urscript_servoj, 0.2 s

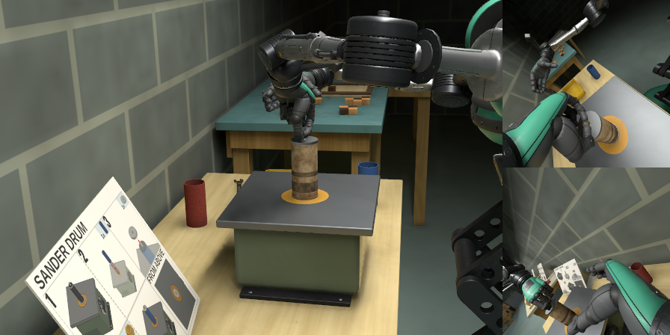R joints 33 54 -18 85 133 -64 9, 521 -228 336, -26 95 -18, 96 27 -1, 96, tips 15 -12 123, 21 106 124, 4 106 125, -13 107 122, -28 104 102. L joints 109 36 -102 96 125 -57 -45, 456 6 290, 0 2 -100, 9 100 2, 1, tips 18 -35 106, 19 -58 108, 7 -44 65, -10 -41 58, -21 -41 53. Torso joints 265. Base. Camera 236 1272 633, 24 -92 -30, -97 -24 -4
servoj([0.5824, 0.9511, -0.3198, 1.4807, 2.3202, -1.1179, 0.1544]) # right
rq_move(0) # right
set_thumb([0.015, -0.012, 0.123]) # right
set_index([0.021, 0.106, 0.124]) # right
set_middle([0.004, 0.106, 0.125]) # right
set_ring([-0.013, 0.107, 0.122]) # right
set_little([-0.028, 0.104, 0.102]) # right
servoj([1.8955, 0.6314, -1.7846, 1.6835, 2.1775, -0.9913, -0.7906]) # left
rq_move(251) # left
set_thumb([0.018, -0.035, 0.106]) # left
set_index([0.019, -0.058, 0.108]) # left
set_middle([0.007, -0.044, 0.065]) # left
set_ring([-0.010, -0.041, 0.058]) # left
set_little([-0.021, -0.041, 0.053]) # left
set_torso([0.265])
set_base([0.000, 0.000, 0.0000])

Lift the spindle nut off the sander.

servoj([0.5817, 0.9471, -0.3186, 1.4784, 2.3157, -1.1190, 0.1540]) # right
servoj([2.0757, 0.6910, -1.9806, 1.8835, 1.9569, -0.7175, -0.2061]) # left
rq_move(255) # left
set_thumb([0.018, -0.042, 0.102]) # left
set_index([0.020, -0.048, 0.103]) # left
set_middle([0.007, -0.045, 0.063]) # left
set_ring([-0.010, -0.042, 0.056]) # left
set_little([-0.021, -0.042, 0.051]) # left
set_torso([0.266])
set_base([0.000, 0.000, 0.0005])
